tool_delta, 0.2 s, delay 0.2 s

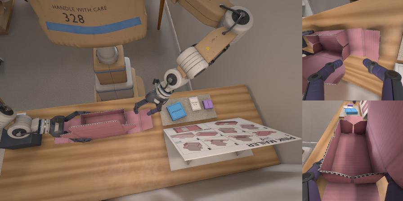R -246 712 158, 84 53 14, 16 -1 -99, 109, tips 0 -63 147, 0 63 147. L 12 633 206, -45 86 -25, 88 48 4, 44, tips 0 31 146, 0 -30 147. Base. Camera 754, 7 92 38, 100 -7 0

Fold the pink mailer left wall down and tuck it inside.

R499499501500500500485t500509502i500486502 L508556512506500500501t500500500i500500500 B500500500
